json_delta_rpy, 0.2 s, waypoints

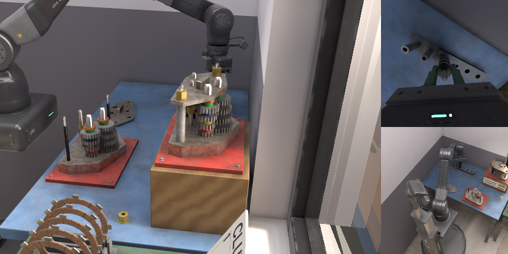R 688 135 97, 0 0 -100, 54 -84 0, 33. Base. Camera 748 -1104 566, -10 90 -44, 99 12 3

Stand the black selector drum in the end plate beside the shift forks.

{"arm": {"position": {"x": 0.0, "y": -0.5, "z": 0.1}, "rotation": {"roll": 0.0, "pitch": -0.1, "yaw": 0.0}, "grip": 0.00}, "base": {"forward": 0.1, "left": 0.2, "turn_left": 0.0}}
